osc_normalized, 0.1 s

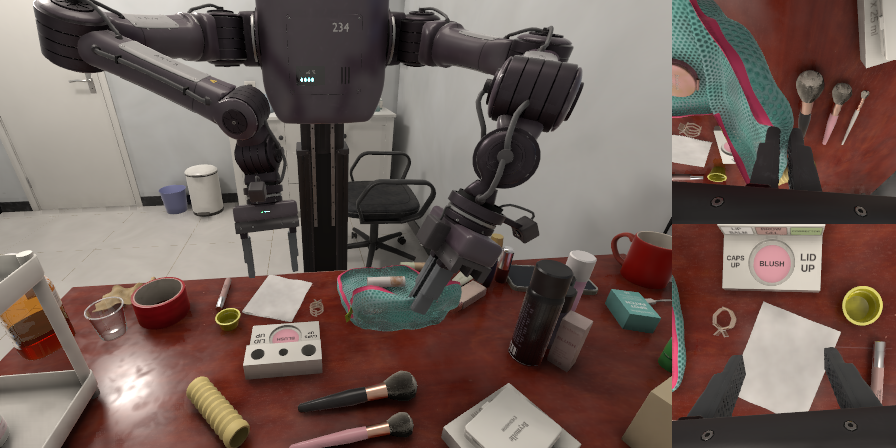R 432 -123 76, 33 6 -94, 12 -99 -2, 68. L 613 92 130, 8 -42 -90, 100 1 9, 7. Base. Camera 960 -52 428, -89 8 -45, 9 100 -1

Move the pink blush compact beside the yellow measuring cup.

[0.027, 0.136, 0.005, 0.014, -0.043, 0.042, -0.23, 0.000, 0.000, 0.000, 0.000, 0.000, 0.000, 0.89, 0.000, 0.000, 0.000]
